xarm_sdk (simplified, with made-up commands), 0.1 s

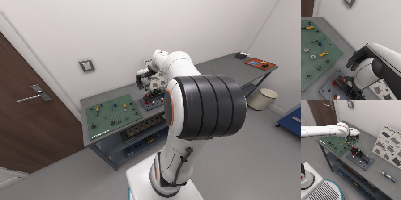R 568 -125 185, 1 -1 -100, 97 25 1, 29, tips 21 41 177, 33 92 178, 9 92 178, -14 60 84, -30 56 76. Base. Head -28 45. Camera 12 117 658, 63 -34 -70, -47 -88 0
arm.set_servo_cartesian([568.4, -124.7, 185.3, 179.6, 0.8, 104.4])
arm.set_gripper_position(181)
arm.move_thumb(21.4, 41.2, 176.6)
arm.move_index(33.4, 91.6, 178.2)
arm.move_middle(8.9, 91.5, 178.3)
arm.move_ring(-13.8, 60.1, 84.5)
arm.move_little(-30.5, 56.2, 76.4)
base.move(0.0, 0.0, 0.0)
head.move(-28.3, 44.6)

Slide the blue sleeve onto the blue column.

arm.set_servo_cartesian([586.7, -80.7, 169.7, 180.0, 0.5, 100.9])
arm.set_gripper_position(188)
arm.move_thumb(21.6, 41.2, 176.6)
arm.move_index(33.3, 92.5, 177.4)
arm.move_middle(8.9, 92.9, 177.6)
arm.move_ring(-13.8, 56.1, 90.5)
arm.move_little(-30.0, 55.8, 79.6)
base.move(0.2, 0.3, 0.0)
head.move(-28.2, 44.6)
